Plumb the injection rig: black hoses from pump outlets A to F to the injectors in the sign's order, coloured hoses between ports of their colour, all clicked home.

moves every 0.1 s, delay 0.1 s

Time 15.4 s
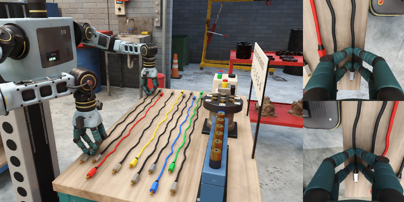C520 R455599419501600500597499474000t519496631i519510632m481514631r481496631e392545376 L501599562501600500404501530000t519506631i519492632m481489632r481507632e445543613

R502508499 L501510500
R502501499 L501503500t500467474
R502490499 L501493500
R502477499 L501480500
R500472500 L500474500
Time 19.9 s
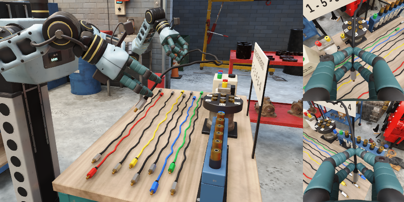C520 R504538387581555521525500403000t519497631i519510631m481514631r481496631e387533373 L535540499550568446423505436000t518505631i519492632m481489632r481507632e476550581

R523496484502516486500 L523498462490492488500
R522499485501516486500 L524500462490493487500
R522500485501515485500 L524501462490493487500
R522502485499515485500 L525503463490494486500
R522503486499515485500 L525505463491494486500
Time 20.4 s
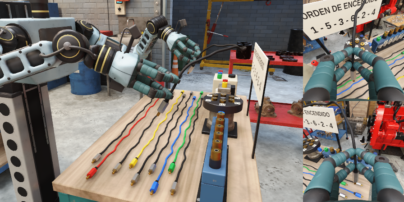C520 R514537379593537502502500400000t519497631i519510631m481514631r481496631e389537373 L546539481566549443432507427000t518505631i519492632m481489632r481507632e478555569

R523505486498516485500 L526507464491495486500
R523507486498516485500e522533515 L527508465491495485500
R524509486497516485500e526537520 L528511466490495485500
R525510487496516485500 L528513468491495485500i500547455
R524512488496516486500 L526515471491496485500
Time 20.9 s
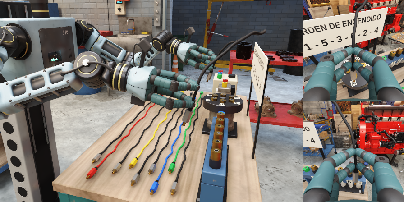C520 R525539371597516479479500402000t519497631i519510631m481514631r481496631e396548378 L558542465578527444440509421000t518505631i519492632m481489632r481507632e477559555

R522513490495516486500 L524515475492496484500
R519513492495515488500 L522515480492497486500
R516512494496513490500 L518515484494498488500
R513509496497509493500 L515513490495498491500
R509508497498506495500 L510511493497499494500
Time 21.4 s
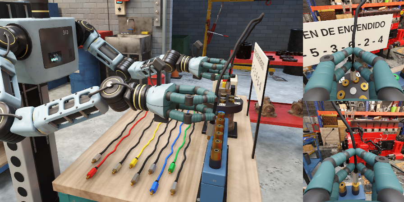C520 R533544366592498461461500408000t519497631i519510631m481514631r481496631e409565393 L568546455584505445445511417000t518505631i519492632m481489632r481507632e473563540

R505504499498504497500 L506508497e497499489
Le500498496
Lm500548455
L499500502
hold
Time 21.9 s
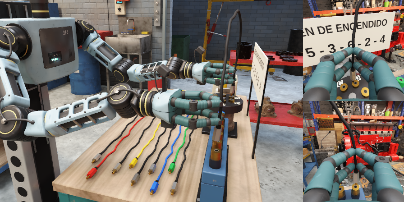C520 R536546365589493456455500411000t519497631i519510631m481514631r481496631e413569400 L571549452584500446446511416000t518505631i519493632m481489632r481507632e471564536

hold
hold
R500498502 L499499502
hold
hold
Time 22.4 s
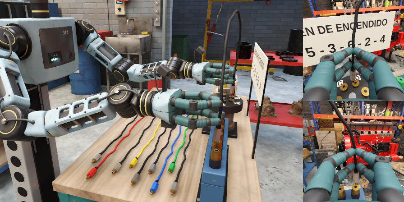C520 R536546365589493455455500411000t519497631i519510631m481514631r481496631e414569400 L571549452584500446446511416000t518505631i519493632m481489632r481507632e471564536

R499498502
hold
hold
hold
R498501501500500498500 L499500502497500499500
R498504500501500495500 L499502502494500499500
